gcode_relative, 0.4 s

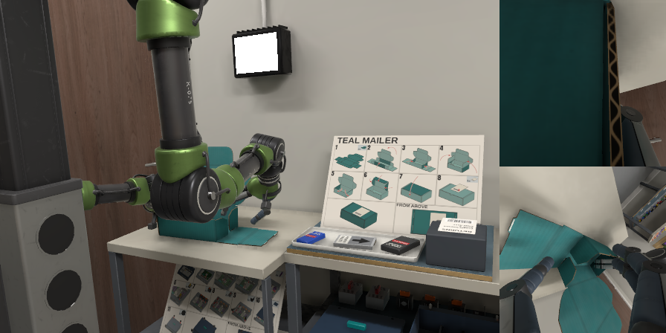R 477 -87 92, -1 70 -71, -73 48 48, 87, tips 0 -53 146, 12 51 147, -12 51 147. L 552 209 29, 78 2 -63, -4 100 -1, 5, tips 0 13 144, 12 -10 145, -12 -9 145. Base. Camera -515 -710 418, 85 50 -16, 50 -87 -6

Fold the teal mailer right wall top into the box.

T1 G91 G1 X20.2 Y-26.1 Z1.6 A-1.4 B9.7 C-12.5 S54.5
T1 M100 (thumb) 0.0 13.2 0.0
T1 M100 (index) 0.0 -13.3 0.0
T1 M100 (middle) 0.0 -13.6 0.0
T2 G91 G1 X0.0 Y0.0 Z0.0 A0.0 B0.0 C0.0 S0.0
